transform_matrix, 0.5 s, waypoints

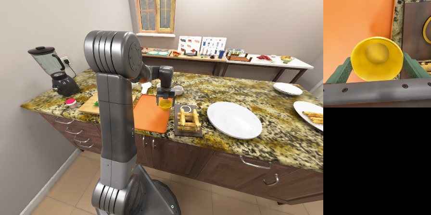R 299 -458 160, 0 1 -100, -73 -69 -1, 95. Base. Head -42 42. Camera -107 -58 643, 55 -50 -67, -67 -74 0
matrix: 0.688 -0.726 -0.002 0.299 -0.726 -0.688 0.011 -0.458 -0.010 -0.007 -1.000 0.160; gripper: 0.095
base: 0.000 0.000 0.000
head: -0.731 0.733

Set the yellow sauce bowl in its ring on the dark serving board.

matrix: 0.688 -0.726 -0.002 0.252 -0.726 -0.688 0.000 -0.556 -0.002 0.001 -1.000 0.160; gripper: 0.091
